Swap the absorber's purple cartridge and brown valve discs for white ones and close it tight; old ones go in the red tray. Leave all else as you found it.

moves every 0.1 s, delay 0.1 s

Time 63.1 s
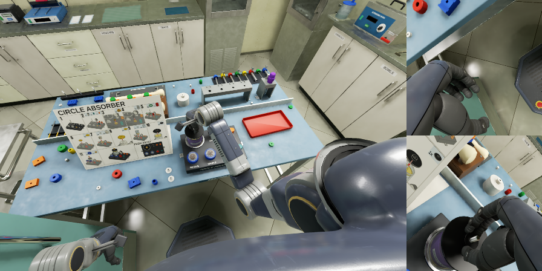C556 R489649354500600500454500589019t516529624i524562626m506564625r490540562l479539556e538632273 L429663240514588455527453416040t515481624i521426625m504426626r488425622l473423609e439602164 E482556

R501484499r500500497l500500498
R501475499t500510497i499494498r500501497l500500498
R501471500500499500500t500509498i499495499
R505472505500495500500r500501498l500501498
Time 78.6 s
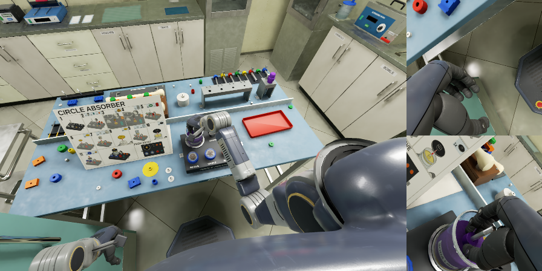C556 R490658354495600506436492576014t515533624i524562626m506562625r490540562l479540556e542633267 L429663240514588455527453416040t515481624i521426625m504426626r488425622l473423609e439602164 E482556

Rr500500497l500500498
R501499500
R501493499r500501498l500501498
R500484499
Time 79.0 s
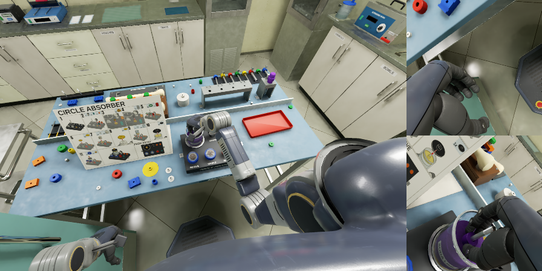C556 R490658354495600506436492576014t516533624i524562626m506562625r490540558l479540553e542633267 L429663240514588455527453416040t515481624i521426625m504426626r488425622l473423609e439602164 E482556

R500474500500500500500
R500468499r499501499l500501499
R501465499500502500500
R501465499500503500500
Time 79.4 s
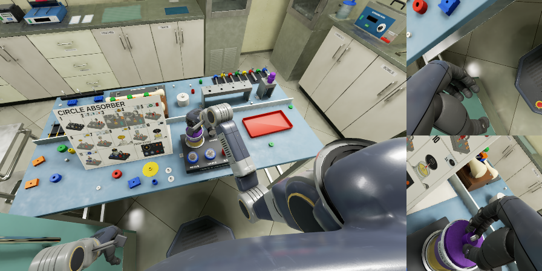C556 R490645354495600506437492577014t516533624i524562626m506562625r490541557l478541551e540633272 L429663240514588455527453416040t515481624i521426625m504426626r488425622l473423609e439602164 E482556

R500465499500504500500r500501499
R500466499500505500500
R501470499500507500500
R502474500500508500500
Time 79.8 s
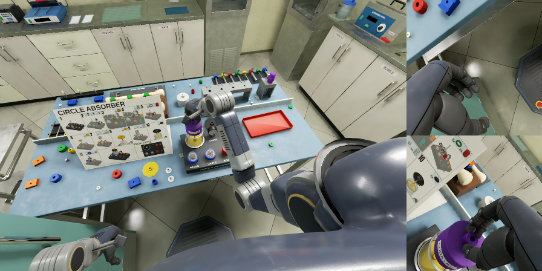C556 R490631354496600507443492582014t516533624i524562626m506562625r490542556l478541551e537630278 L429663240514588455527453416040t515481624i521426625m504426626r488425622l473423609e439602163 E482556

R511482502500508500500
R522491506500507500500
R535498510500507500500
R545502513500508500500
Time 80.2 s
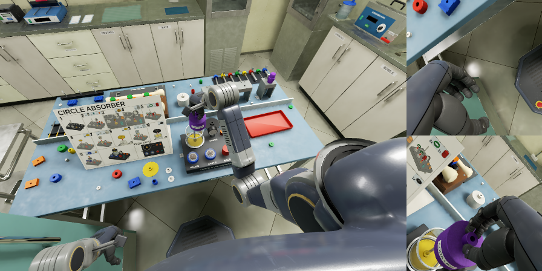C556 R499627357496600507453492588014t516533624i524562626m506562625r490542556l478541551e537630280 L429663240514588455527453416040t515481624i521426625m504426626r488425622l473423609e439602163 E482556

R550505515500508500500
R551507516500508500500
R551508516500508500500
R550509515500508500500
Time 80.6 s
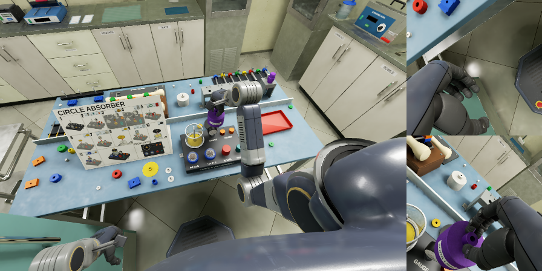C556 R520630364497600507464492593014t516533624i524562626m506562625r490542556l478541551e541630279 L429663240514588455527453416040t515481624i521426625m504426626r488425622l473423609e439602163 E482556

R550510514500508500500
R549511514500507499500
R549511515501507499500
R549512515501508500500
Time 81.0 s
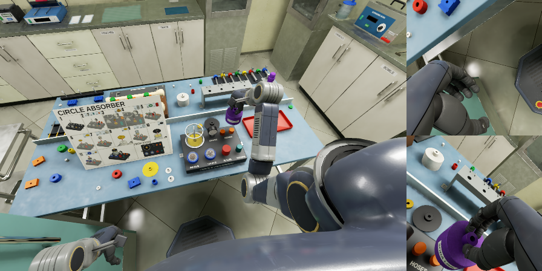C556 R542635371498600507474493596014t516533624i524562626m506562625r490542556l478541551e544630281 L429663240514588455527453416040t515481624i521426625m504426626r488425622l473423609e439602163 E482556

R549513515501508500500
R549514515500508500500
R548515514500508500500
R547516514501508499500
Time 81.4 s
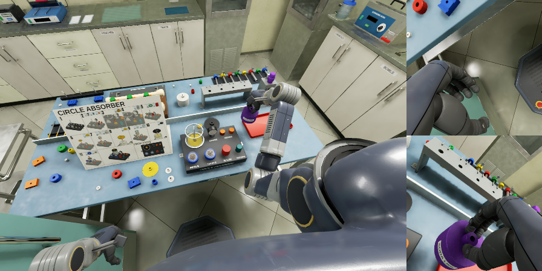C556 R563642378498600507486493599014t516533624i524562626m506562625r490542556l478541551e547629285 L429663240514588455527453416040t515481624i521426625m504426626r488425622l473423609e439602163 E482556

R547518514501508499500
R546519513500508500500
R545522513500508500500
R542525513501507499500
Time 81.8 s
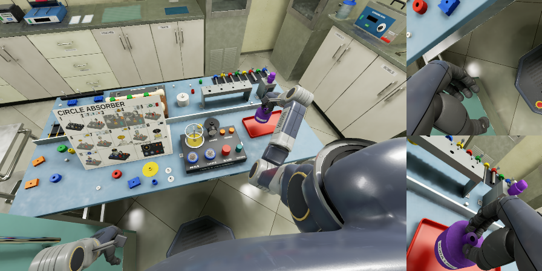C556 R584651384499600507498493600014t516533624i524562626m506562625r490542556l478541551e552626291 L429663240514588455527453416040t515481624i521426625m504426626r488425622l473423609e439602163 E482556

R536528511501505499500
R527528508501504499500
R516525504
R506521501
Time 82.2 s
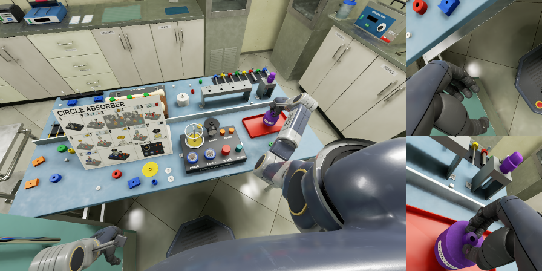C556 R596664388500600508504492600014t516533624i524562626m506562625r490542556l478541551e555623294 L429663240514588455527453416040t515481624i521426625m504426626r488425622l473423609e438602163 E482556

R501514499500501500500
R499508499t501513496i499492497m500494497
R499503499t500504499i500497499m500498499
Rt500499500i500501500m500501500
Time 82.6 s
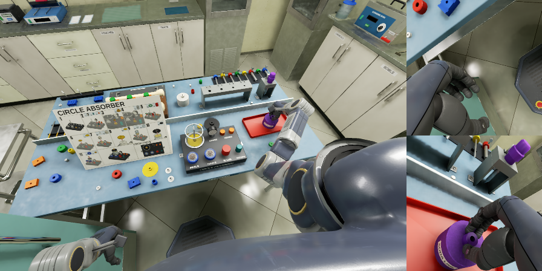C556 R597669388500600508505492600015t515532624i524562625m506562625r490542556l478541551e556623294 L429663240514588455527453416040t515481624i521426625m504426626r488425622l473423609e439602163 E482556

R499499499t500498500i500502500m500502500
R499498499500501500500t500497500i499503500m500503500
Rt500496500i499504500m500504500
Rt500495500i500505500m500505500r500500503l500499501
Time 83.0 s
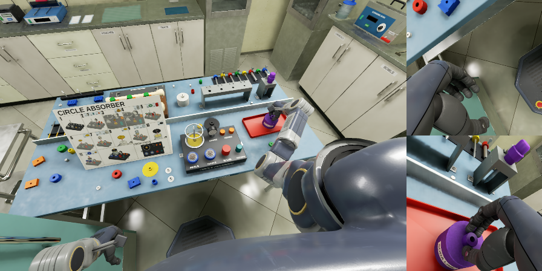C556 R596668388501600508506492600022t515529624i523565626m506566625r490542556l478541551e556623294 L429663240514588455527453416040t515481624i521426625m504426626r488425622l473423609e439602163 E482556

Rm500503500r500499504l501498505
Rr500498507l500499504
Rl500499503
Rr500499505l500500502
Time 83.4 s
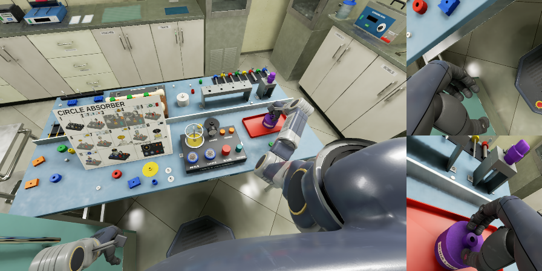C556 R596668388500600508506492600029t515525624i524569626m506569625r490540563l478540556e556623294 L429663240514588455527453416040t515481624i521426625m504426626r488425622l473423609e439602163 E482556

Rr500500502
R499499498r500500502l501500502
hold
Rl500500502
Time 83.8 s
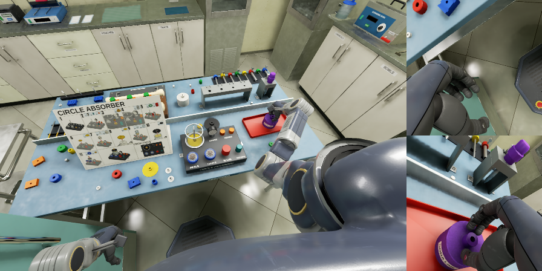C556 R596668388500600508506492600029t515525624i524569626m506569625r490540566l478539559e555624293 L429663240514588455527453416040t515481624i521426625m504426626r488425622l473423609e439602163 E482556

hold
Rl500500501
R500495499
R500487499
R495478500500499500500
R487469501499497500500
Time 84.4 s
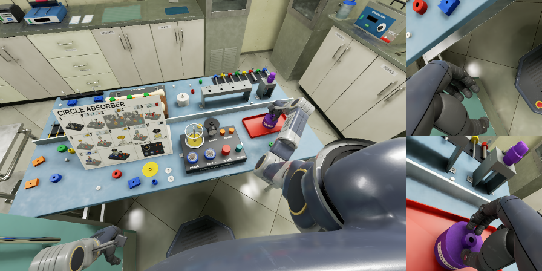C556 R596665388500600507506492600029t515525624i524569626m506569625r490540566l478539559e555623294 L429663240514588455527453416040t515481624i521426625m504426626r488425622l473423609e439602163 E482556

R476465503499496500500
R465465505498495500500e489497508
R457469506497494500500
R453473507497494500500
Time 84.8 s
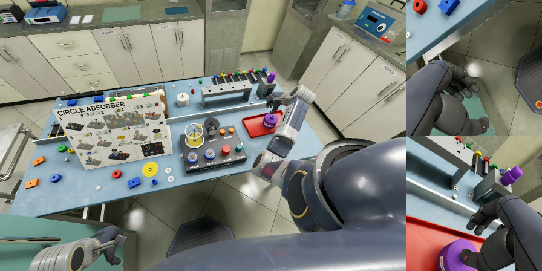C556 R584650390500600505499495600029t515525624i524569626m506569625r490540566l478539559e551622297 L429663240514588455527453416040t515481624i521426625m504426626r488425622l473423609e438602164 E482556

R455480507498495500500
R461487506498495500500
R471495504498494500500
R482503502498495500500
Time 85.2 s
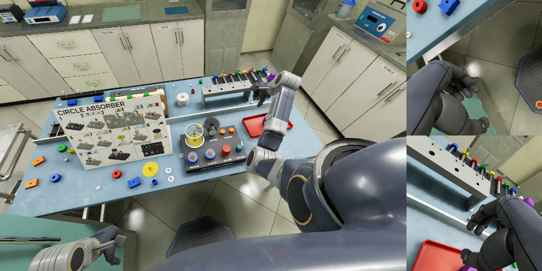C556 R566643393500600502491498600029t515525624i524569626m506569625r490540566l478539559e548621299 L429663240514588455527453416040t515481624i521426625m504426626r488425622l473423609e439602163 E482556

R491505501
R497502500
R499500499500499500500
hold
